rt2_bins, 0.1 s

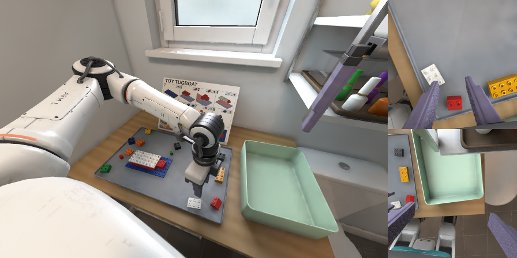R 426 -112 359, 0 0 -100, 0 -100 0, 128. L 341 133 70, 0 1 -100, 100 4 0, 46. Base. Head 31 40. Camera 143 44 512, 65 40 -64, 52 -85 0

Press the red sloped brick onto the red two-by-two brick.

0 128 128 128 128 128 128 0 128 113 126 128 128 125 164 128 128 128 128 128
